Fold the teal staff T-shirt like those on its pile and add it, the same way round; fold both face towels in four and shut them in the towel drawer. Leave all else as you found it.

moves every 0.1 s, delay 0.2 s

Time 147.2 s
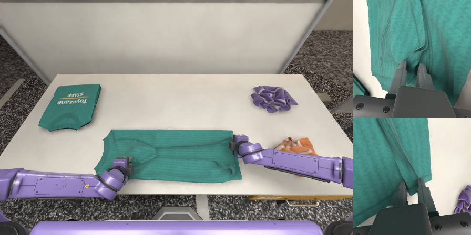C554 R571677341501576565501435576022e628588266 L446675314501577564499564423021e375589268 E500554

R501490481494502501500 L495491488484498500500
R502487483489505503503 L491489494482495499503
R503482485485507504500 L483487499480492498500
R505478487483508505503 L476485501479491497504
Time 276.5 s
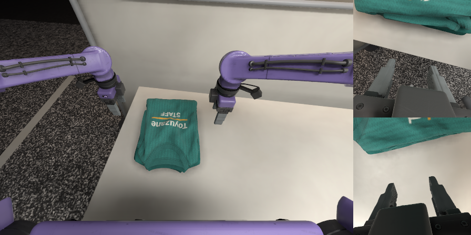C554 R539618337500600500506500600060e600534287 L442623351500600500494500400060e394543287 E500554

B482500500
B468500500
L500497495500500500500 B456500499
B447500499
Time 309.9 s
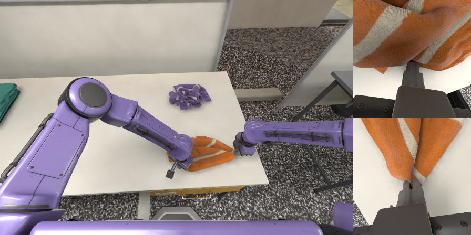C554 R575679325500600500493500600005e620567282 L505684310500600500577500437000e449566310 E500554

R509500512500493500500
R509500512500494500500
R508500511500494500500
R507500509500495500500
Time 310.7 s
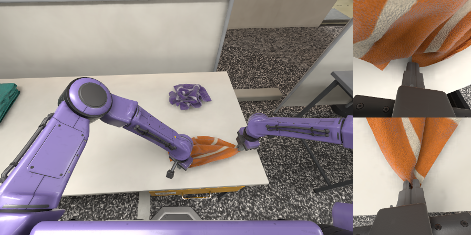C554 R580679332500600500481500598005e619568283 L505684310500600500577500437000e449566310 E500554

hold
hold
R500500500
hold
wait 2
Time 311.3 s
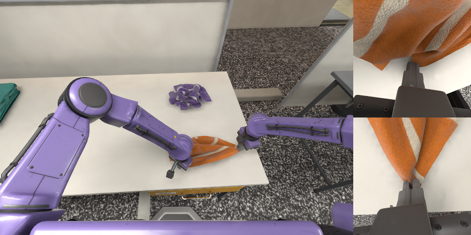C554 R580679332500600500480500598005e619568283 L505684310500600500577500437000e449566310 E500554

hold
L500501500500501500510
L500495500500503500508
L501489500500506500513
L501485500499509500500
L501484500499511500516
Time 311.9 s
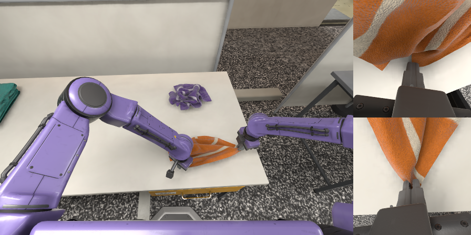C554 R580679332500600500480500598005e619568283 L505683310500600501576500435000e448566310 E500554

L502485501500514500500
L502488502500517500503e492498501
Re502502498 L503490501500520500500
L503491502500521500503
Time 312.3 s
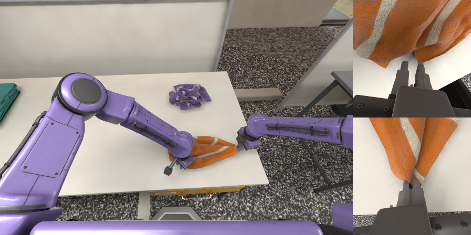C554 R580679332500600500480500598005e619568283 L506678311500600500568500427019e447563309 E500554

L503492502500522500500
L503492503500521500503
L504493503500522500500
L504493504500522500503
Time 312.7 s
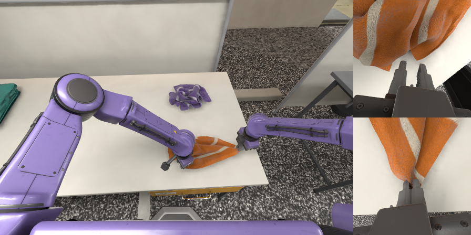C554 R580680332500600500480500598005e619569283 L506676311500600500550500413025e445564310 E500554

L504494504500522500500e496505501
L505495505500521500503
L505496505500521500500
L505497505500522500503
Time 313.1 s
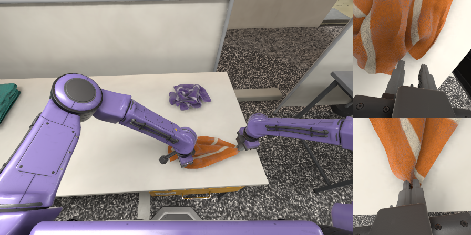C554 R580680332500600500480500598005e619570283 L508674312500600500528500404031e444564310 E500554

L505497505500522500500
L506498505500521500500
L505498504500515500500
hold
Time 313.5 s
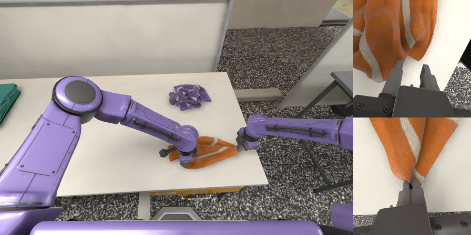C554 R580681332500600500480500598005e619570283 L510673314500600500502500400034e443567310 E500554

L501500501
hold
hold
hold
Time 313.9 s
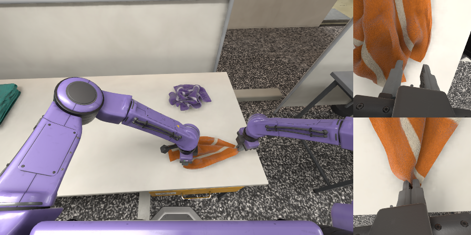C554 R580681332500600500480500598005e619570283 L510673315500600500495500400034e444567310 E500554

hold
hold
L500500499
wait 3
L503504492500507500497e503505500
L507509485500514500496e507510500
L508514481500520500500e508514500
L508515484500521500500e508515500
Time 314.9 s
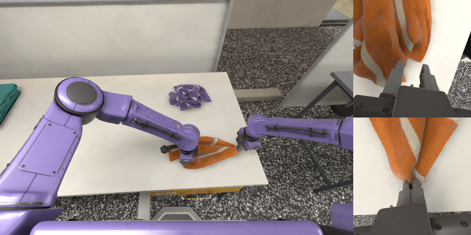C554 R580681332500600500480500598005e619570283 L510673314500600500494500400031e444567310 E500554

L505517490501516500500e507514500
L503518495e506513500
L501517498e505512499
L500515499e504510499
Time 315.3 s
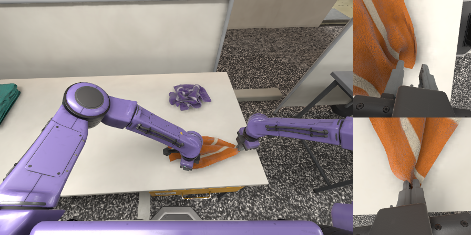C554 R580680332500600500480500598005e619570283 L513678309500600500474500404030e446571310 E500554

Re499498502 L500510502e501508500
L501507503
L502503507
L503501509
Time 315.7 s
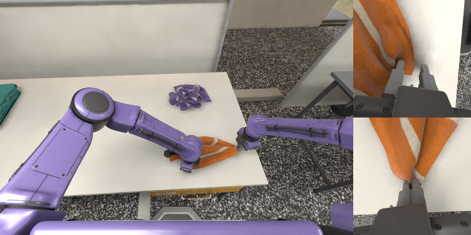C554 R580681332500600500480500598005e619570283 L513683309500600500470500404030e448576310 E500554

L502500508
hold
hold
hold
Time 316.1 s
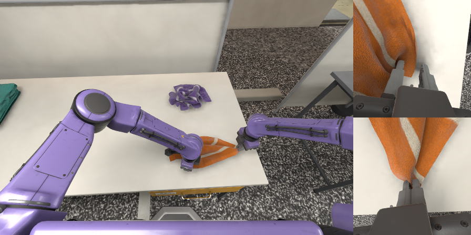C554 R580680332500600500480500598005e619569283 L514683311500600500471500404030e448576310 E500554

hold
L500503500
L500506500
hold
L500504500
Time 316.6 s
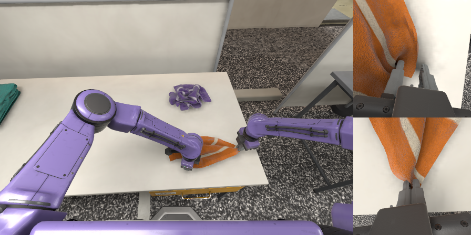C554 R580680332500600500480500598005e619569283 L514684312500600500471500404030e448576310 E500554

hold
hold
L500503500503500499500
L500503500507500497496
L500503501
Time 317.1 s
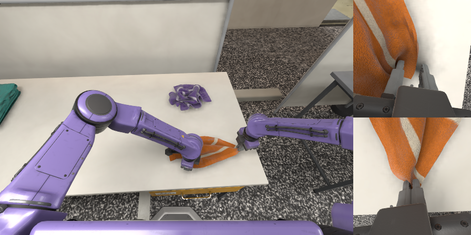C554 R580680332500600500480500598005e619569283 L514684312500600501471501404030e449577310 E500554

L500503501505500498495
hold
L500502501501500500495
L500502502
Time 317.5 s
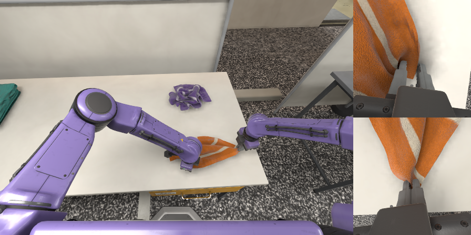C554 R580680332500600500480500598005e619569283 L514685312503600507471508405021e449575310 E500554

L501502503500500501495
hold
L501502503500500500493
L501502503499500500493
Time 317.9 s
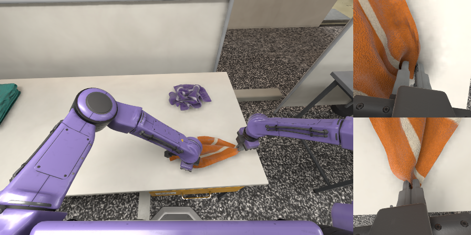C554 R580680332500600500480500598005e619569283 L514685313502600508471508405014e449575310 E500554

L500503504
hold
hold
hold
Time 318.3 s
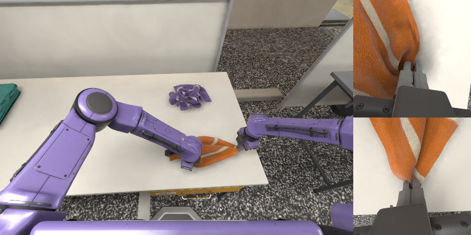C554 R580680332500600500480500598005e619569283 L515684313502600507471508405007e450575310 E500554

hold
R499497499 L499497500499498500500
R499493498 L498490500498496501500e494497501
R498488496 L497482499496494501500e492490502
R498486494e504495494 L497477497495492501500e491487501
R497485494e505493492 L497475496495492501495e492486502
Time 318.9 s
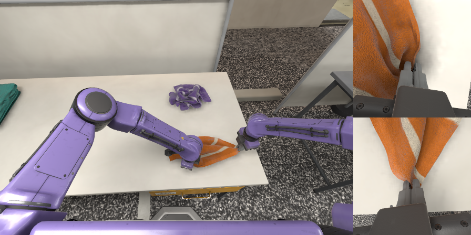C554 R580680331500600500480500598005e619569283 L514683313502600507472507404005e449574310 E500554

R497487494 L497477496495493501500e494485500
R498491496e502496496 L498484497e496492501
R499495498e502498497 L499491499498497501500
hold
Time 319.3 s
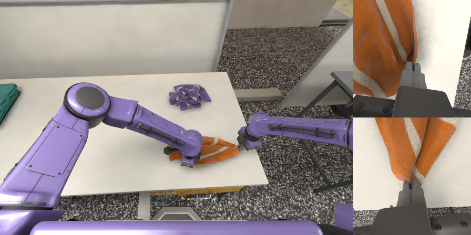C554 R579674330500600500480500598005e622567280 L513675312501600501480501402002e446569310 E500554

hold
hold
hold
hold
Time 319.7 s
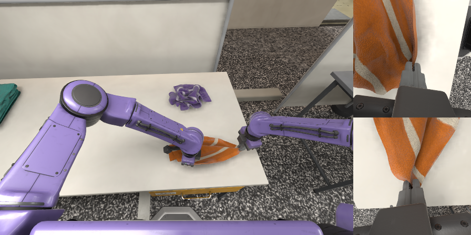C554 R579674329500600500480500598005e622567279 L513674312500600500482500402002e446569310 E500554

hold
R499493498 L497491502500498500500
R497486496500502500500 L495482503500496500500
R495479494 L492473505500494500500
R493476494500503500500 L491470504500494500500
R492475494500503499500 L490469505500494500500
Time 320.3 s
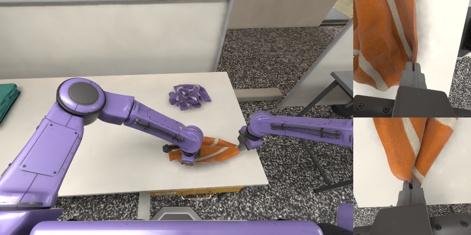C554 R578672328500600500481500598005e622566278 L512671313500600500484500401002e445568310 E500554

R492475495500503499500 L489470504499494500500e483479497
R491475494500503500500 L488470505499494500500e482481497
R490475494500503500500 L487469505500493500500e481481496
R489474495500503500500 L487469504500493500500
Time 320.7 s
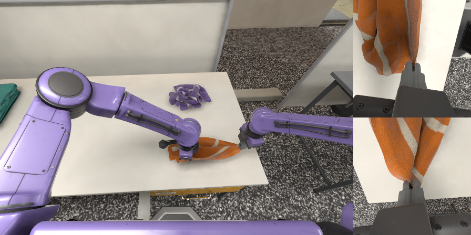C554 R576664327500600500484500599005e623563276 L509662314500600500490500400002e441560309 E500554

R489474496500503500500 L487469504500493500500
R488473497500503500500 L486469504500494500500
R488473498500503500500e500493497 L485469504500494500500
R487472498 L484468504
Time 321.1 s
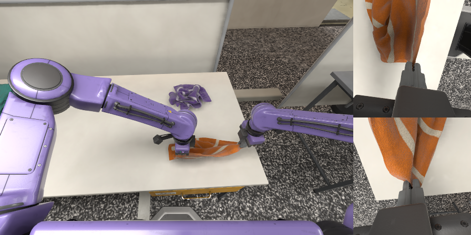C554 R573656325500600500488500599005e624560274 L505652316500600500497500400002e435554308 E500554

R486471499499502500500 L483468504499497501500e478483491
R484470499 L482467504
R483469499500502500500 L481466504
R481468499 L479466504500499500500
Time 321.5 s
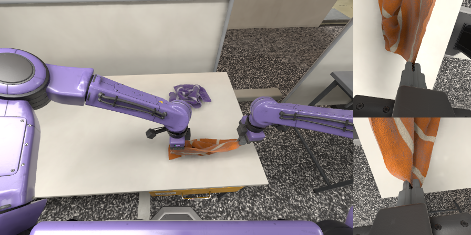C554 R569648325500600500490500599005e624558273 L500643317500600500502500400002e429547305 E500554

R480467499 L478465504
R478467498500501500500 L477465504500498500500e472485484
R478467498 L476465504
R477467498499501500500 L475465504
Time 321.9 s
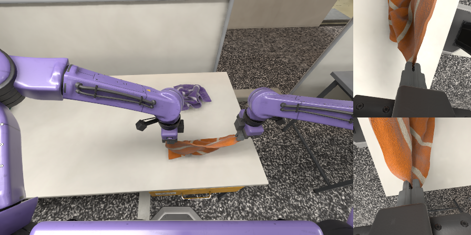C554 R563638325500600500491500600005e623553273 L494632318500600500502500400002e421542301 E500554

R477466499 L474466504
R477467499499501500500 L475467503
R477468499500502500500e488483505 L475467502
R477469499 L476469501
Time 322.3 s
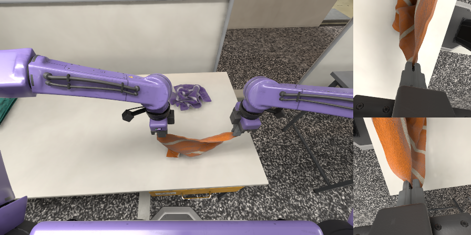C554 R556627324500600500492500600005e619546275 L486621319500600500504500400002e412538296 E500554

R478470498 L477470501500499500500
R479472499 L478471501e480495483
R480473499500501500500 L479473501e481496483
R480475499 L480475500500499501500e483497484
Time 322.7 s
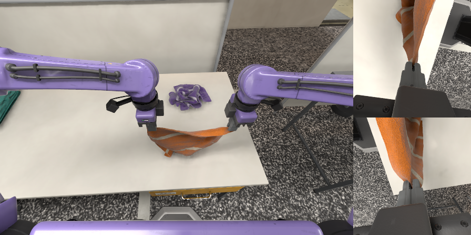C554 R549618324500600500494500600005e615541276 L479611320500600500504500400002e405534289 E500554

R481477499 L481476499
R482478499 L481477499
R483478499 L482477499
R484479499 L483479499
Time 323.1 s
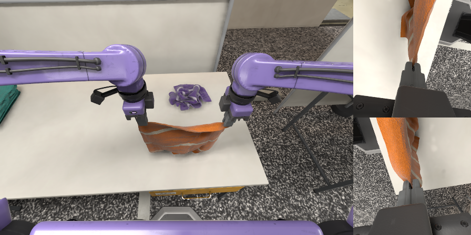C554 R543610324501600500495500600005e611536277 L473603320500600500505500400002e399533284 E500554

R484480499 L483480499
R484481499 L483481499
R484481499 L484481499
R485482499 L484482499
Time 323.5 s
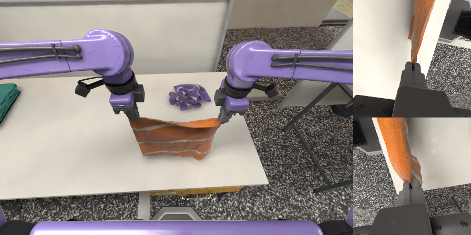C554 R538603323501600500495500600005e607531278 L468597320500600500505500400002e395532279 E500554

R485483499 L485483499
R486484499500501501500 L485484499
R486486499 L487485499
R490490499 L490489499
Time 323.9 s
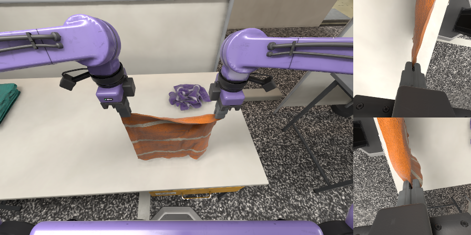C554 R534598323500600500495500600005e603528278 L463591320500600500505500400002e392531275 E500554

hold
hold
R500499500
hold
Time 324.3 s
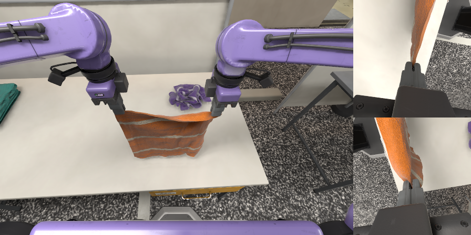C554 R531595323500600500495500600005e601526278 L460588319500600500505500400002e390531272 E500554

hold
L500500500
hold
hold
